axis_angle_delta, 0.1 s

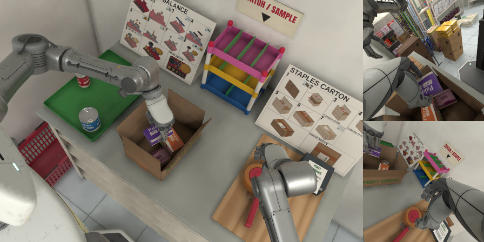R 601 -278 1122, 0 0 -100, 78 63 0, 59, tips 12 13 134, 25 88 136, 7 89 136, -12 89 131. L 508 67 1054, -5 2 -100, 22 98 0, 33, tips 13 -16 134, 17 -82 135, 7 -48 68, -11 -47 60. Base. Camera 123 -284 2024, 42 28 -86, 64 -76 6

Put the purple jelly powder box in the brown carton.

right position: 0.0 0.0 0.0; rotation: -1.00 0.00 -0.07 0.1; gripper: 5.9; thumb: 0.0 0.0 0.0; index: 0.0 0.0 0.0; ring: 0.0 0.0 0.0
left position: -0.2 -0.1 -1.9; rotation: 0.97 0.06 0.22 0.1; gripper: 1.8; thumb: 0.1 -1.2 -0.2; index: 0.1 1.2 -0.2; middle: 0.0 0.0 0.0; ring: 0.0 0.0 0.0
base: 0.0 0.0 0.0
